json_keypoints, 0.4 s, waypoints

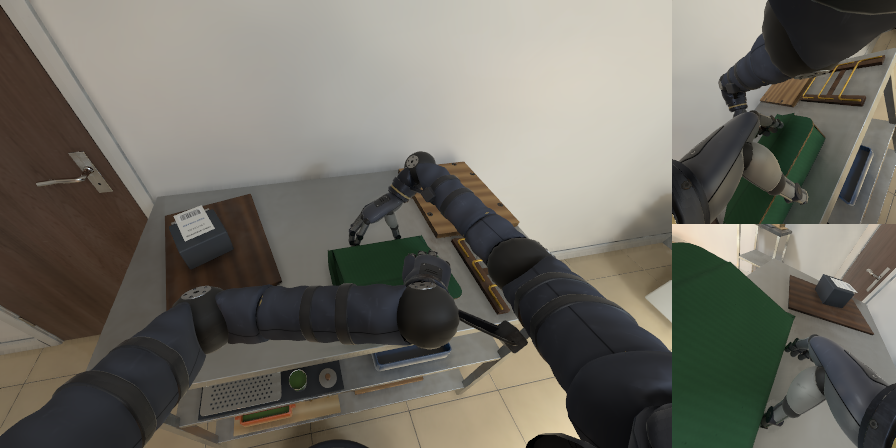R 575 -195 52, -28 0 -96, 1 100 0, 96, tips 15 -12 123, 21 106 124, 4 106 126, -12 107 121, -28 105 102. L 371 -230 137, 17 -11 -98, -82 53 -21, 96, tips 15 12 123, 21 -106 124, 4 -106 126, -12 -106 122, -28 -105 102. Base. Head -9 46. Camera 130 -13 609, 69 -11 -72, -16 -99 0
{"right": {"points": [608.5, -195.6, 167.3, 575.0, -253.4, 52.0, 575.9, -137.4, 52.0], "thumb": [15.3, -12.2, 122.9], "index": [21.0, 105.6, 123.9], "middle": [3.9, 106.3, 125.6], "ring": [-12.4, 106.6, 121.3], "little": [-27.7, 104.8, 101.9]}, "left": {"points": [350.3, -216.6, 254.4, 323.5, -199.5, 124.9, 419.0, -260.7, 149.1], "thumb": [15.4, 11.9, 122.7], "index": [20.7, -106.1, 124.0], "middle": [3.9, -105.9, 125.6], "ring": [-12.3, -106.5, 121.8], "little": [-28.1, -104.7, 102.0]}, "base": [0.0, 0.0, 0.000], "head": [-0.164, 0.799]}

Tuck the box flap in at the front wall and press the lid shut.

{"right": {"points": [604.3, -195.6, 166.9, 570.2, -253.1, 51.6, 572.1, -137.1, 51.6], "thumb": [15.5, -11.9, 123.6], "middle": [4.0, 105.8, 125.6], "ring": [-12.3, 106.8, 121.3], "little": [-27.8, 104.1, 102.7]}, "left": {"points": [373.5, -214.2, 253.8, 346.6, -197.1, 124.4, 442.2, -258.3, 148.4], "thumb": [15.3, 11.9, 122.7], "index": [20.8, -106.4, 124.3], "middle": [3.9, -106.0, 125.6], "ring": [-12.3, -106.0, 121.9], "little": [-28.1, -104.9, 102.3]}, "head": [-0.162, 0.799]}
